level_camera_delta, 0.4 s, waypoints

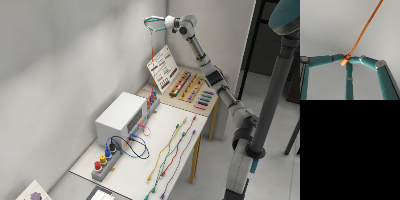R -26 707 1695, -88 17 44, -45 0 -89, 6, tips 0 -21 197, 2 1 200, -4 0 201. Base. Camera 2341, 0 62 79, 100 0 0

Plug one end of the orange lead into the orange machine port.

R500500500500500500525t500517495i472485485m531484483 B500500500
